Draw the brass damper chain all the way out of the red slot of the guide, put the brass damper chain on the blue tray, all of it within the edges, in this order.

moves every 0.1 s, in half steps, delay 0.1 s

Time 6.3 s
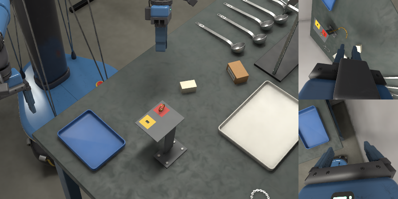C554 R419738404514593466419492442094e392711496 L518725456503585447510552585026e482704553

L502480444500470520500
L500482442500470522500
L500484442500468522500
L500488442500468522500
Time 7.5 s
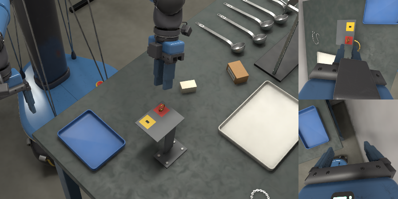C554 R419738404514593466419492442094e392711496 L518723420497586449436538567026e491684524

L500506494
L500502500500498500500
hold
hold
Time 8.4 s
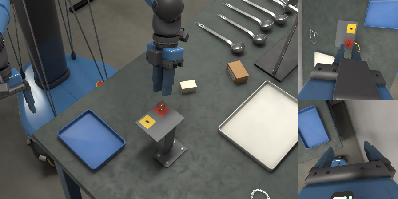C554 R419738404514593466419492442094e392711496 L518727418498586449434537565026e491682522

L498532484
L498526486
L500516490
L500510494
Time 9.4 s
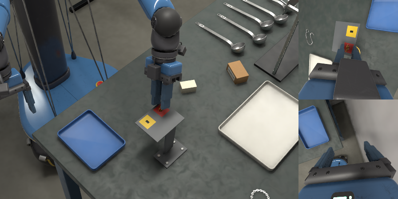C554 R419738404514593466419492442094e392711496 L517734414497586449432536564026e491678519

hold
hold
hold
hold
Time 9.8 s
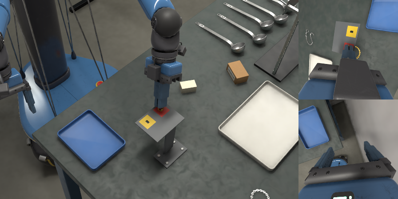C554 R419738404514593466419492442094e392711496 L517734414497586449432536564002e491678519

hold
L500490502
L500480502
L500464502
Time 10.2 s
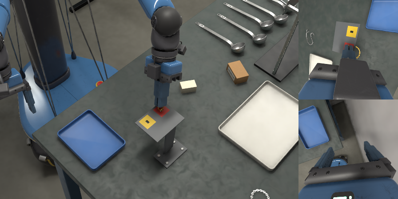C554 R419738404514593466419492442094e392711496 L517732414497586449432536564002e491679519

L498446502
L496428502498500500500
L498420502
L498426502498500500500
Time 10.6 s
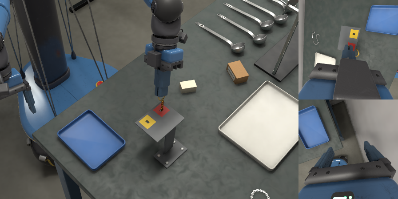C554 R419738404514593466419492442094e392711496 L517718415498585448432537563002e491679520

L500436500
L500452500
L500466500
L500472500498500498500
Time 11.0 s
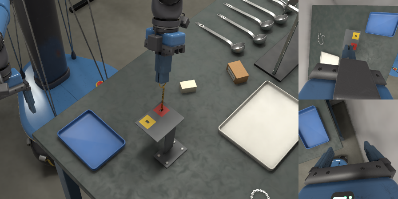C554 R419738404514593466419492442094e392711496 L517707415498585447432537563002e491677518

L500472500
L500474502
L500472500
L500464500
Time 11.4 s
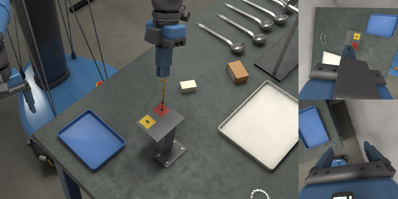C554 R419738404514593466419492442094e392711496 L517701415498585447432538563002e491676517

L500454500498500500500
L500448500
L500444500498500500500
L500440500
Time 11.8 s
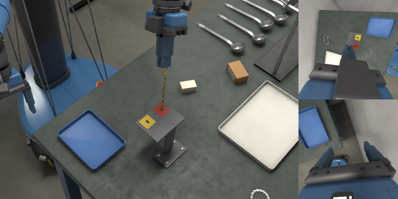C554 R419738404514593466419492442094e392711496 L517690415499584445432539562002e492673515

L500444502
L500446502
L500452500498500500500
L500462500
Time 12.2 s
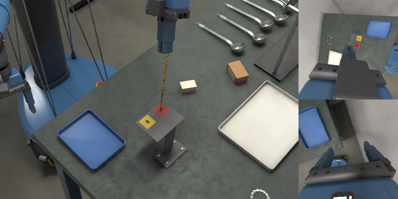C554 R419738404514593466419492442094e392711496 L517678415499583445432540562002e493669512

L500472500
L500476500
L500476500
L498478500
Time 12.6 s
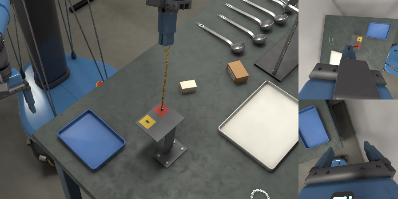C554 R419738404514593466419492442094e392711496 L517672415499583445432540562002e494666511

L498482502
hold
L500496500
hold
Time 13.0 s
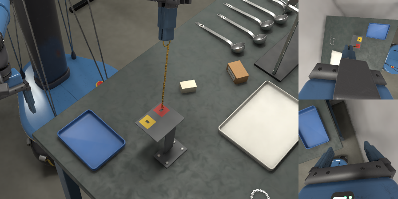C554 R419738404514593466419492442094e392711496 L517670415499583445432540562002e494665510

hold
hold
hold
hold
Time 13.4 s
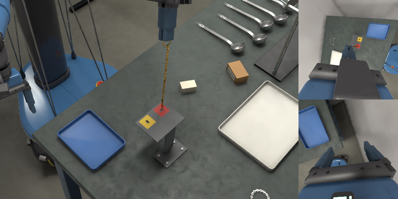C554 R419738404514593466419492442094e392711496 L517670415498583445432540562002e494665510

hold
hold
hold
hold
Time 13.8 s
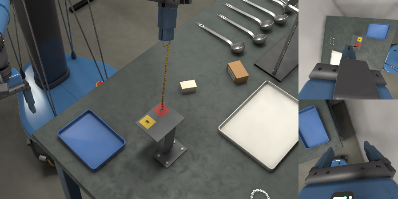C554 R419738404514593466419492442094e392711496 L517670415499583445432540562002e494665510

L496496500
L490492496
L478488492
L466488490
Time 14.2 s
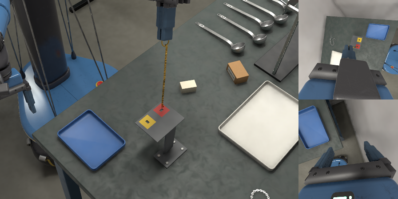C554 R419738404514593466419492442094e392711496 L515669414498583445432540562002e493664509

L456490486
L446496482
L434498478
L426498474
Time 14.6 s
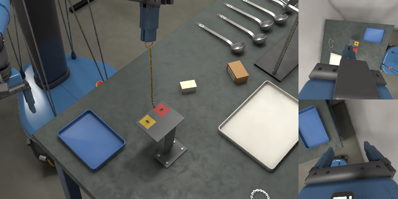C554 R419738404514593466419492442094e392711496 L503668410499583445432540562002e487663507

L418498472
L416500472
L422502474
L432506478
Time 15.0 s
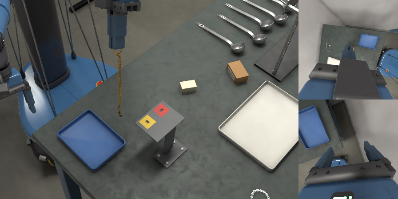C554 R419738404514593466419492442094e392711496 L485668404499583445432540562002e477661504

L446520482
L456536486
L466554490
L478572492
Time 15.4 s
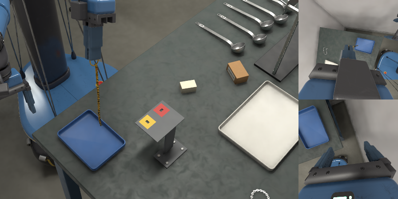C554 R419738404514593466419492442094e392711496 L475676401499583445432540562002e471663504

L488586496
L494596500502502500500
L496598502
L496596506
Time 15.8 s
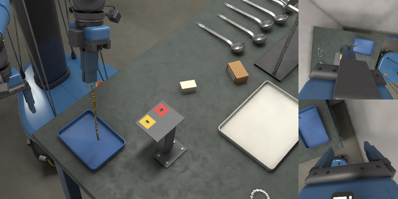C554 R419738404514593466419492442094e392711496 L473696400498584446432539563002e470670508

L490596512502500500500
L482596518
L480596520502498500500
L480596520502500502500
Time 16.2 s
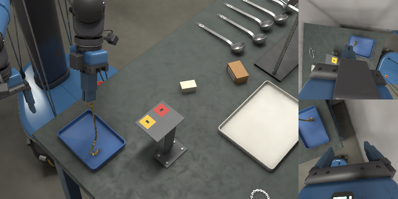C554 R419738404514593466419492442094e392711496 L470718403498585447432538563002e468677514

L478594520502500502500
L480596520502500500500
L480596520502500500500
L480594520
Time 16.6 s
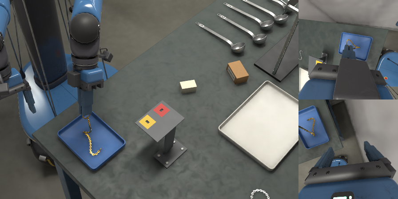C554 R419738404514593466419492442094e392711496 L465739407498586449432536564002e466682517

L482586518
L484578518502500500500
L486564514
L490548510
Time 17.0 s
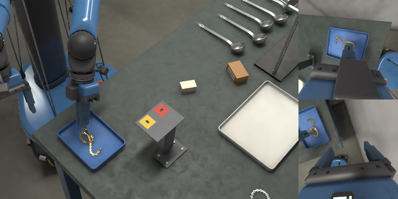C554 R419738404514593466419492442094e392711496 L462757411498586449432536564002e465681516

L494532506
L496520506
hold
hold
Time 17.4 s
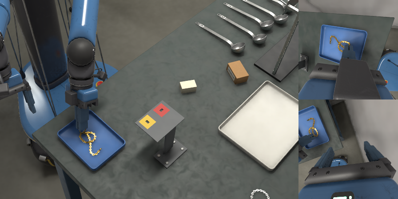C554 R419738404514593466419492442094e392710496 L461762412498586449432536564002e464679515

L500502502
hold
hold
L500500500500500500524
hold
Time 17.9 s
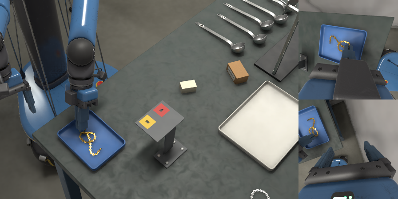C554 R419738404514593466419492442094e392711496 L461762412498586449432536564002e464679515

hold
hold
hold
hold
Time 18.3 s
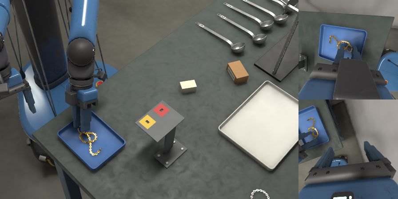C554 R419738404514593466419492442094e392711496 L461762412498586449432536564026e464679515

hold
L500492502
L500482504500500500534
L500468510
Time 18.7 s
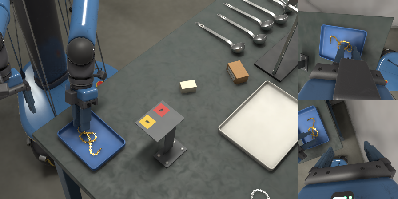C554 R419738404514593466419492442094e392711496 L461760412498586449432536564026e464681517

L500452516
L502436524
L502424528
L500430530
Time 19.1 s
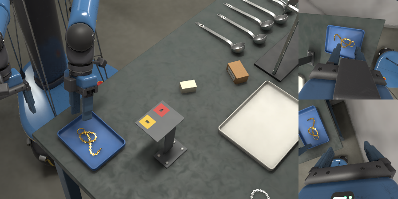C554 R419738404514593466419492442094e392711496 L461747417498586449432536564060e465691527

L500442526
L500460518
L502476510
hold
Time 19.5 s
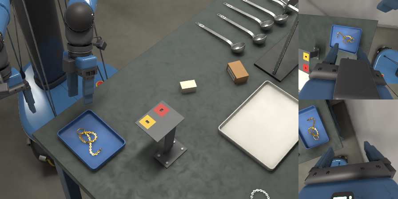C554 R419738404514593466419492442094e392711496 L461737422498586449432536564060e465694531

L500498500
hold
hold
hold
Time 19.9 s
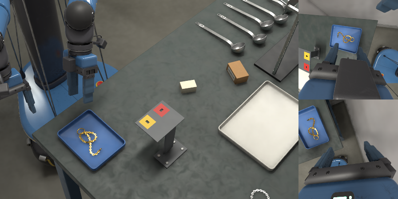C554 R419738404514593466419492442094e392711496 L461737421498586449432536564060e465694531

hold
hold
hold
hold
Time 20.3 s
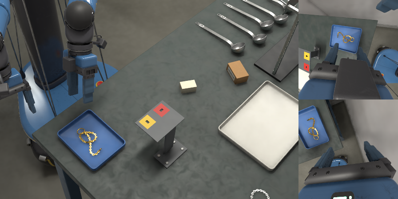C554 R419738404514593466419492442094e392711496 L461737421498586449432536564060e465694531

done
